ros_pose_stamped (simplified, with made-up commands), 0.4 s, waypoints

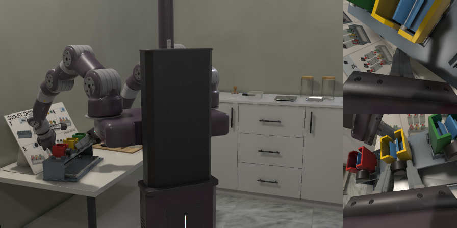R 518 212 118, 31 76 -58, 82 -52 -24, 31. L 581 315 77, 39 -36 -85, -85 19 -48, 0. Base. Camera -1245 463 592, 91 -37 -19, -37 -93 -1
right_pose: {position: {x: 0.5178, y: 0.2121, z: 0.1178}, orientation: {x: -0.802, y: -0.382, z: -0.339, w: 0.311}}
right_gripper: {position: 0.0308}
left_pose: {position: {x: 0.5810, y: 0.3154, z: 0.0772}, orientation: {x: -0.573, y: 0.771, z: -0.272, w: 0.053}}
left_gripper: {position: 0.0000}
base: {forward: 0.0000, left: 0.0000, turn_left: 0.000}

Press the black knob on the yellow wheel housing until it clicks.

right_pose: {position: {x: 0.5204, y: 0.2154, z: 0.1177}, orientation: {x: -0.803, y: -0.382, z: -0.337, w: 0.310}}
right_gripper: {position: 0.0478}
left_pose: {position: {x: 0.5806, y: 0.3150, z: 0.0776}, orientation: {x: -0.574, y: 0.771, z: -0.272, w: 0.053}}
